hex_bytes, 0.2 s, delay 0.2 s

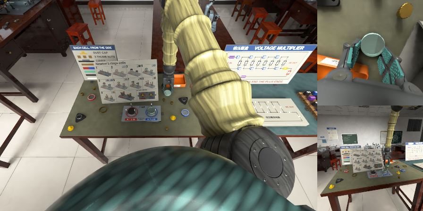R 70 829 761, 0 100 -1, -100 0 0, 54. Base. Head -38 54. Camera 833, 0 81 59, 100 0 0

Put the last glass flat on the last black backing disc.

82C7E975A800800800976800800800800800
